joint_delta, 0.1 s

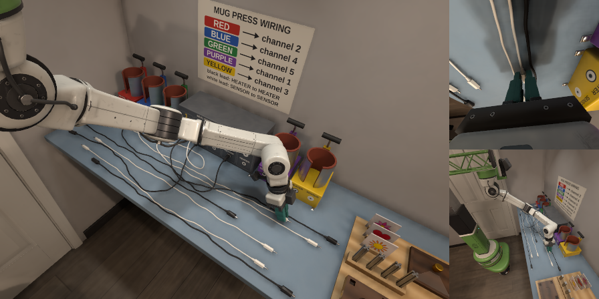R joints -3 49 79 67 -59 -65 30, 740 -399 24, 0 -34 -94, 100 1 0, 11. Torso joints 528. Base. Camera 228 -443 736, 63 36 -69, 55 -83 8

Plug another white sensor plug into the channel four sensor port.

R447513519583514466419489 B500500500
